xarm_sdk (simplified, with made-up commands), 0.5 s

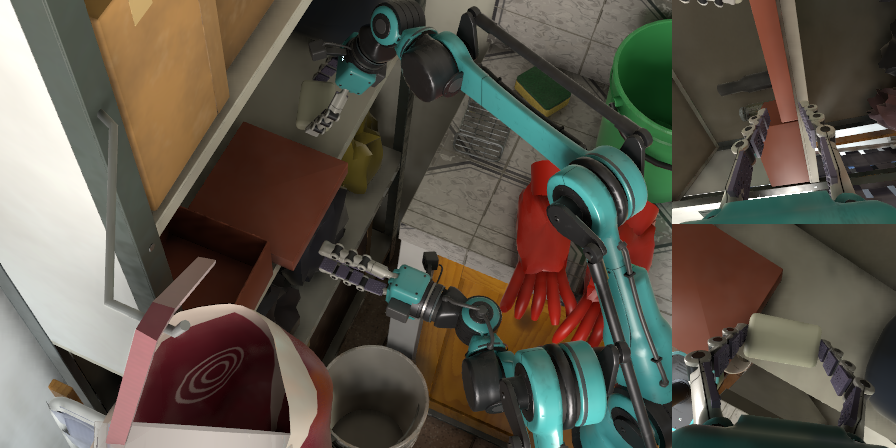R 712 -463 72, 47 16 -87, 33 -94 0, 99. L 569 -226 19, 100 0 0, 0 0 -100, 46. Camera 265 425 1393, 21 -45 -87, -90 -43 1
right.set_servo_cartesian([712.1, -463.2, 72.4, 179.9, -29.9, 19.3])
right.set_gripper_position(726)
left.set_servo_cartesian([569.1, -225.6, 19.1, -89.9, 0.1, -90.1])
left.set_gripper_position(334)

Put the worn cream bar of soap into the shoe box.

right.set_servo_cartesian([716.1, -331.8, 124.9, 180.3, -29.9, 30.0])
right.set_gripper_position(683)
left.set_servo_cartesian([569.5, -225.6, 18.9, -90.0, 0.1, -90.1])
